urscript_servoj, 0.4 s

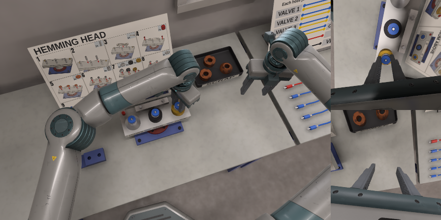R joints 112 71 -96 100 -81 102 -134, 538 -499 184, 1 0 -100, -27 -96 0, 66. L joints 96 -15 -81 65 92 -99 -164, 563 -229 147, 0 0 -100, 90 43 0, 26. Torso joints 641. Base. Camera 233 -95 959, 37 -9 -93, -24 -97 0
servoj([1.9497, 1.2306, -1.6804, 1.7472, -1.4079, 1.7843, -2.3379]) # right
rq_move(124) # right
servoj([1.6761, -0.2635, -1.4146, 1.1326, 1.6075, -1.7276, -2.8615]) # left
rq_move(202) # left
set_torso([0.641])
set_base([0.000, 0.000, 0.0000])

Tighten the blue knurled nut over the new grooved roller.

servoj([1.6708, -0.2648, -1.4076, 1.1296, 1.6010, -1.7339, -2.3479]) # left
rq_move(178) # left
set_base([0.000, 0.000, -0.0002])
